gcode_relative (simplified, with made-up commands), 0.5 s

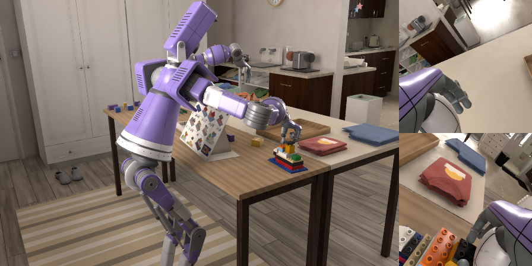R 500 -314 914, 0 0 -100, 99 -13 0, 15, tips 17 25 107, 17 67 108, 6 44 64, -10 42 58. L 702 289 1114, 0 0 -100, -91 -41 0, 43, tips 15 -17 124, 24 -75 125, 6 -75 125, -10 -40 66. Base. Camera -704 -1502 1498, 49 82 -30, 85 -52 -3

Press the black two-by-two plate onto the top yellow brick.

T1 G91 G1 X-0.2 Y-0.2 Z-4.9 A0.0 B0.0 C0.0 S12.4
T1 M100 (thumb) -0.5 -1.0 0.7
T1 M100 (index) -0.8 2.2 1.1
T1 M100 (middle) 0.0 1.0 0.1
T2 G91 G1 X0.0 Y0.0 Z0.0 A0.0 B0.0 C0.0 S43.5
